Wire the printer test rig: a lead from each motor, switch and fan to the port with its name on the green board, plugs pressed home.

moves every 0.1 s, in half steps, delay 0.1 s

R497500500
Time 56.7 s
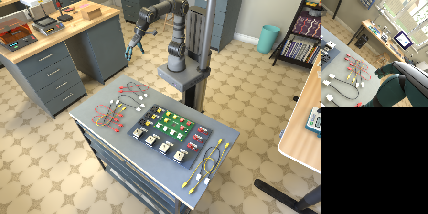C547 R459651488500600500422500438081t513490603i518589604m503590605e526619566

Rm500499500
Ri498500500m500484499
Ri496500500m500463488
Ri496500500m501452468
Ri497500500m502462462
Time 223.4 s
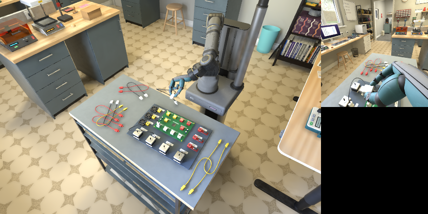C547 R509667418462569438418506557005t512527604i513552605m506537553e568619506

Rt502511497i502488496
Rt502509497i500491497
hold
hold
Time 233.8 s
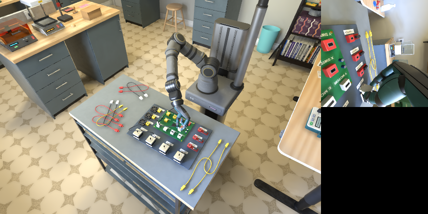C547 R516704399467582453582500443006t514526604i513552605m506537553e517646509

hold
hold
Rt500509497i501491497
Rt500508498i501492498
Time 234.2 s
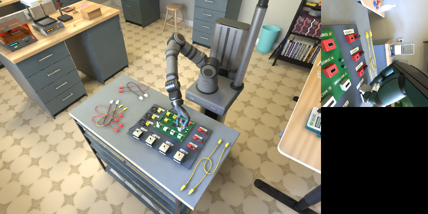C547 R516704399467582453582500443006t514526604i513552605m506537553e517646509

hold
Rt500507498i501493498
hold
hold
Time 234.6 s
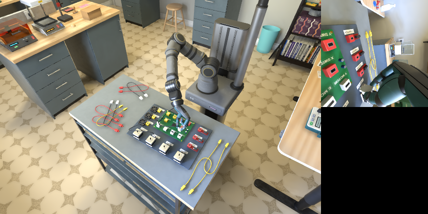C547 R516704399467582453582500443006t513526604i513552605m506537553e517646509

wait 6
Rt500511497i502489497m500500501
Rt501515495i503486495
Ri503485495
Rt501516495i502484494
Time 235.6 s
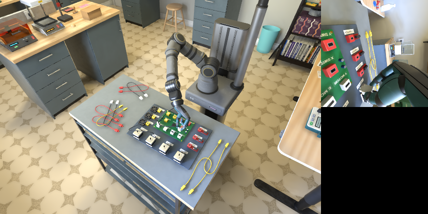C547 R516704399467582453582500443005t513527604i514552605m506537553e517646509

Rm500500499
hold
hold
Rt502518494i503483493
Ri503482493
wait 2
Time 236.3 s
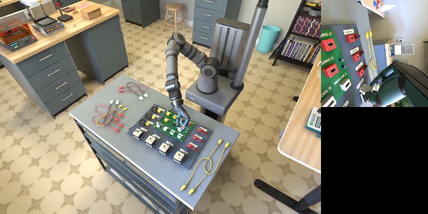C547 R516704399467582453582500443005t512527604i513552605m506537553e517646509

hold
R500504500t502517494i503483494
R500508500500502500500t502516494i503484494
R500516500499504498500t502515495i503485495
R500522500497506497500
R500528500496506495500t502514496i502486495
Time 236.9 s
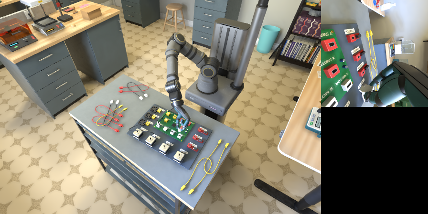C547 R516706399467582453581500442005t513527604i514552605m506537553e517646509

R502528499495508497500
R502528499
R503526500499506498500
R500520500
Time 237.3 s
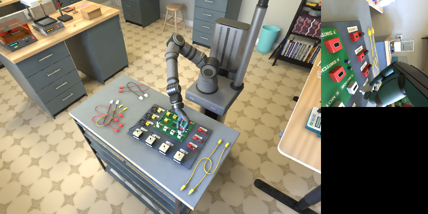C547 R516711399466581452579496439005t513527604i514552605m506537553e516647509

R498516501
R498512501t502513496i502487495
R498510501
R500506500
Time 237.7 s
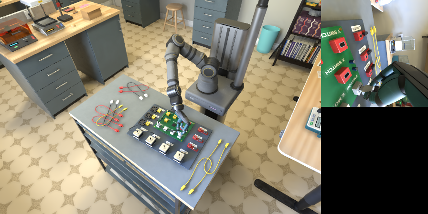C547 R516714399466581453578496437005t513527604i514552605m506537553e515648509

R500506500
Rt502515495i502485495
Rt502518493i502483493
R499502498t503521492i503480492
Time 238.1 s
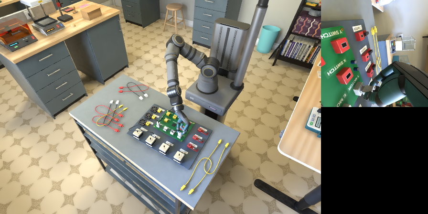C547 R516714399466581453578496438005t512527604i513552605m506537553e515648509

Rt504523491i504477490
Rt504525489i505475488
Rt505527488i503472486
Rt505527487
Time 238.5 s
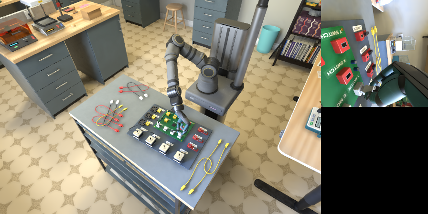C547 R516714399466581453578496437004t512528604i513552605m506537553e515648508

hold
Ri505473486
R499502498499500498500
hold
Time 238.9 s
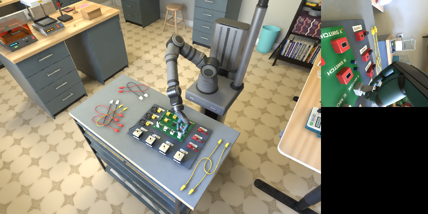C547 R516714399466581453578496437004t512528604i513552605m506537553e515648508

hold
hold
R499502498499500498500t505525489i504475488
R500504497497502497500t505523490i504476489
R500504497497504497500t505522491i504477490
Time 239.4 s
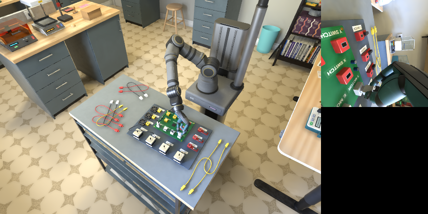C547 R516714399467581452578495438004t512528604i514552605m506537553e514649509

R500506497497504497500i503478490
Rt505522492
Rt505521492i504479491
Rt506521492
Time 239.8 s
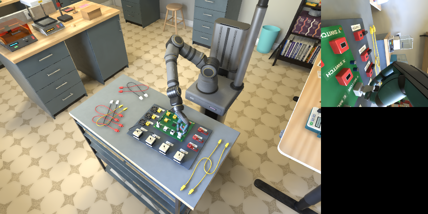C547 R516715399467581451577493436004t512528604i515552605m506537553e514649509

hold
hold
R499504498499502498500
R499506498497506497500
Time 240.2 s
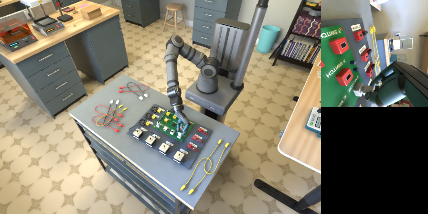C547 R516715399467581451577493436005t511527604i513552605m506537553e514649509

R499508498496508495500
R497510500496508495500
R498510501498508494500
R497512500498506494500
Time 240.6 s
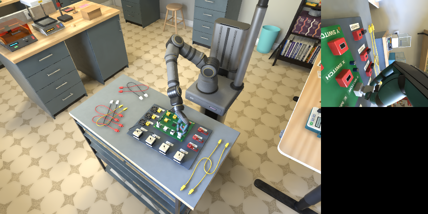C547 R516715399467580451574490434005t511527604i513552605m506537553e515649510

Rt508521492i504480492
R497510497
hold
hold
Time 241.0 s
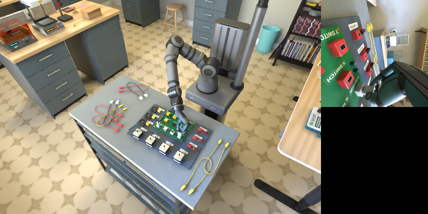C547 R516715399467580451572488432004t511527604i513552605m506537553e514650510

R499508498500502500500t509523491i504478491
hold
R499508498498500501500
R500508497500500503500
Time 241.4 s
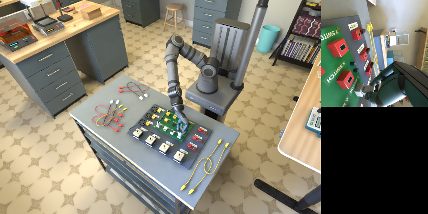C547 R516715399467580450572487431004t511528604i513552605m506537553e515649511

R500508497500508503500
R502508496498522501500
R500508497
R499508498500498500500
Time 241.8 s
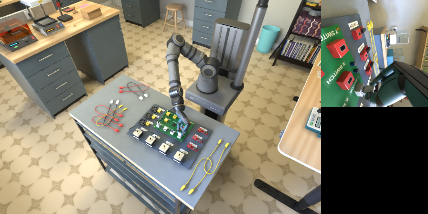C547 R516715399463579451569488428004t511527604i513552605m506537553e517646509

R497508500502474499500t510524490
R494506499502462499500
hold
R497508497502502499500
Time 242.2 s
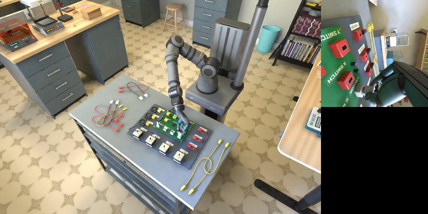C547 R516715399469579447576488437005t512527604i513551605m506537552e512655512

R500508497500518500500
hold
hold
R499508498502502499500
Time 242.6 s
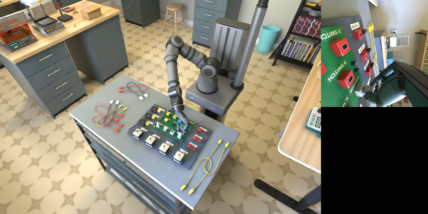C547 R516715399465579449573488432005t512527604i513551605m506537552e514650511

hold
hold
hold
Rt510526488i505476488
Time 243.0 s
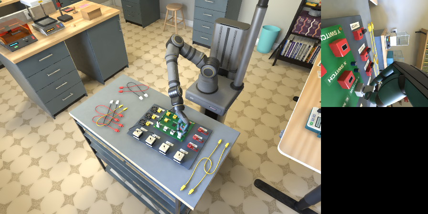C547 R516715399465579449572488432004t511527604i513552605m506537552e515650511

Rt510527488i505475488
hold
R497510497500500497500
R497512497499500496500
R497514497
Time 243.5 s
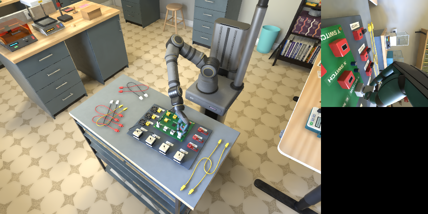C547 R516715399466579449572488432004t511527604i513551605m506537552e515650511

R497514497499498498500
R497516497
R497516497
R497516497
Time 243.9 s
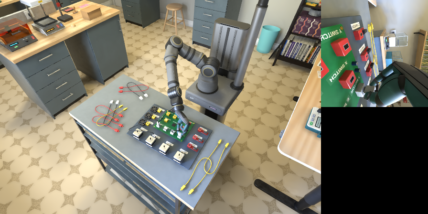C547 R516716399467578448573486433004t512527604i513551605m506537552e513652512

R497516497
R497516497
R497516497
hold
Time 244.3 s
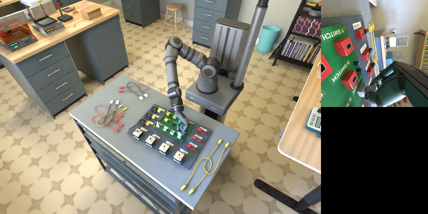C547 R516717399467578448573486433004t512527604i513551605m506537552e513653512

hold
hold
hold
R499510496t510526488i504477489
R500508497503502500500
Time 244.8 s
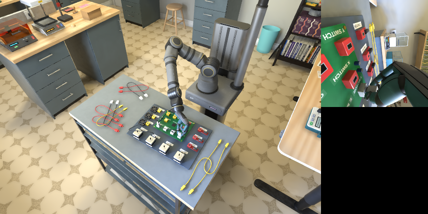C547 R516717399467578448573486433005t512527604i513551605m506537552e513653512

R500508497503502503500t510525489i504478490
R500510497504502505500
R502510496503514503500
R502508496501524502500
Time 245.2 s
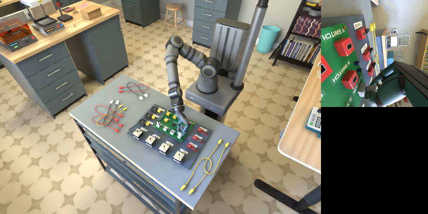C547 R516717399464578449573489432005t513527604i513552605m506537552e514651511

R500508497502510499500
R499506498502486499500
R497508500502466499500i504480491
R496508501500464500500
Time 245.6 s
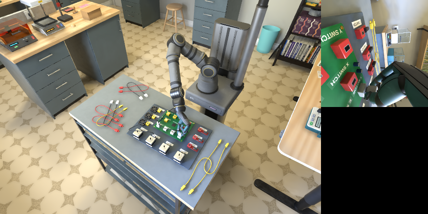C547 R516717399463578450572489431005t512527604i513551605m506537552e516647509

R499508498500488500500
R500508497502512499500
R502508496502520499500t508524490
hold
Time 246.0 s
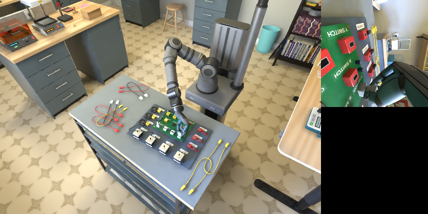C547 R516717399466578448575490435005t514527604i513551605m506537552e512654512

hold
hold
Rt508527488i504478490
Rt508528487i504477489
hold
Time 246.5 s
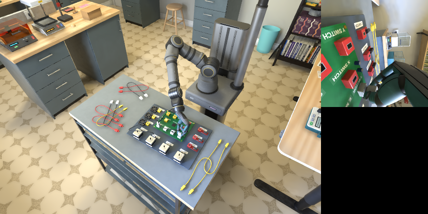C547 R516717399464578449573489433005t514526604i513551604m506537552e514650510

Ri504476489
R500510497503500500500
R500512497
R499514496
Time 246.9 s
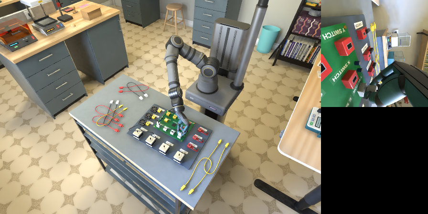C547 R516717399464578449573489433005t513527604i513551605m506537552e514650510

R499514496501502502500
R499516496
hold
R499516496
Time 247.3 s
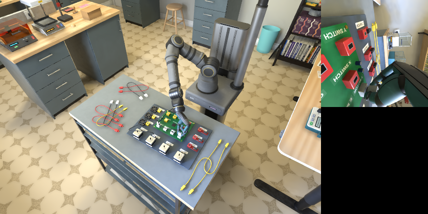C547 R516718399463578449573491432005t513527604i513551605m506537552e515649509

R499516496
hold
hold
hold
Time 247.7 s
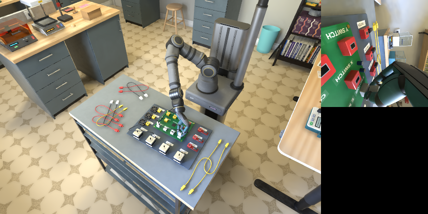C547 R516718399463578449573491432005t513527604i513551605m506537552e514649509

R499510496504498499500
R497508497507494497500
R497508497509492498500
R497506497509492498500
R497506497509492498500
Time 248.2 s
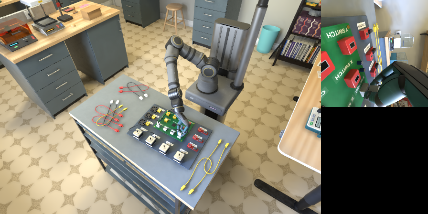C547 R516718399465580451575493435005t513527604i513551605m506537552e514650509

R497504497509494498500
hold
R499506498504498499500
hold
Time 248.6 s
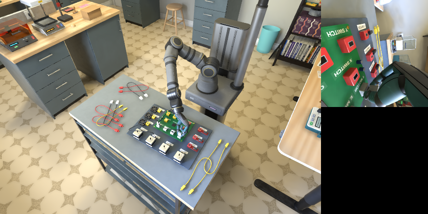C547 R516718399467582453578495437005t515527604i513551605m506537552e513651508

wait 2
Rt506524490i504479491
R499506498t505521492i503482493
R499504498t506519493i503484494
Rt505518494i502485495
R499502498t505517494i502486495
Rt505516495i502487496
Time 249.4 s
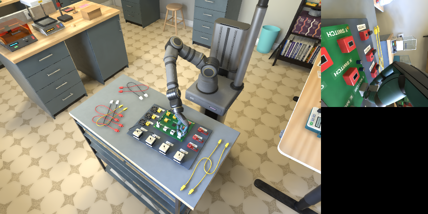C547 R516718399467582453578495437005t515527604i513551605m506537552e513651508

R499498498t504516495
R499494498t504515495
R499490498i502488496
R502486499
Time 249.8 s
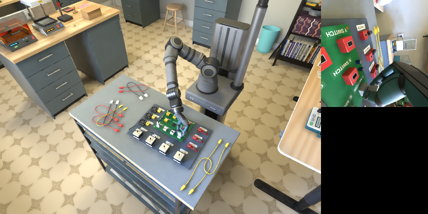C547 R516718399467582453578496437006t516526605i513552605m506537552e513651508

R502484499t502515495
R501484502
R498490501t499511497i502490497
Rt497507498i501493498
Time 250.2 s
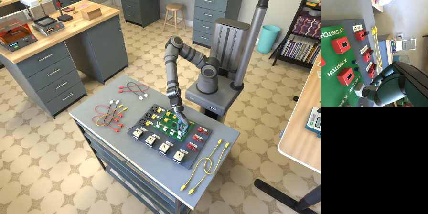C547 R516715399467582454578496437005t518527604i513552605m506537552e514650508

Rt496505499i501494499m500500501
Ri501494498
Rm500500502
hold
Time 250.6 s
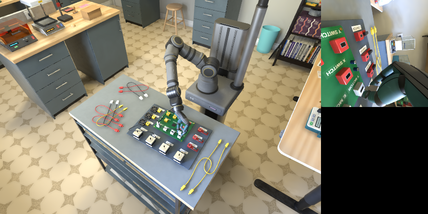C547 R516715398467582454578495437006t515526605i513553605m506537553e514650508

hold
hold
R502502499
hold
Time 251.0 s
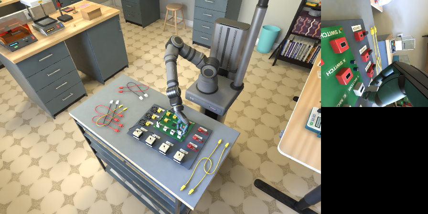C547 R516715398467582454578495437006t515526605i513553605m506537554e514650508

hold
hold
R498484501
R498468501
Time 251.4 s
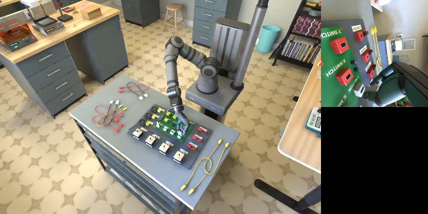C547 R516715398467582454578495437006t515526605i513552605m506537554e514650508

R500442500t499507498
R500426500
R499422498
R499432498t499507498i501493498
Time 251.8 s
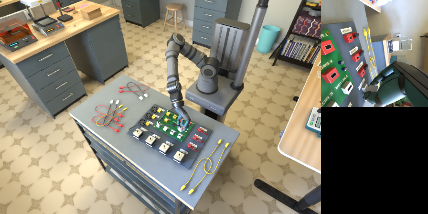C547 R516703398467582454578496437006t514526605i513553605m506537554e517646511

R499458498t499506498
R500480500
hold
hold
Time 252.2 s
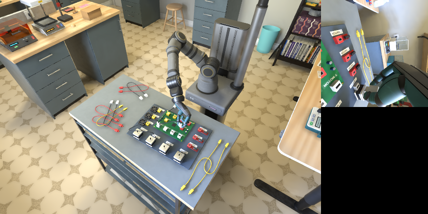C547 R516697398467582454578496437006t513526604i513553605m506537554e518645511

hold
hold
hold
R500498500499506498500
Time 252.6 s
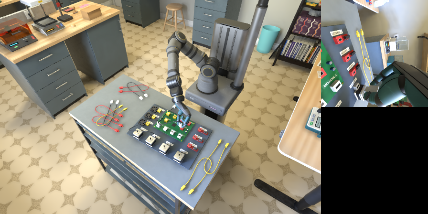C547 R516697398467582454578495437006t513526604i513553605m506537554e518645511

R500494500497514497500
R501488502498526494500
R504484502497536493500
R507484505497542490500
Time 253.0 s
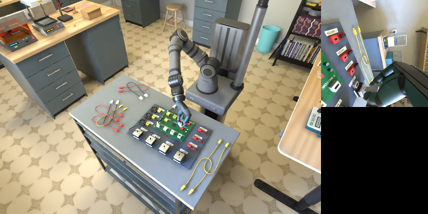C547 R516696399465583456571493430006t513526604i513553605m506537554e521642512

R507482505496544488500
R504482505494544487500t499507498
R505482503494544487500
R505482503494544487500
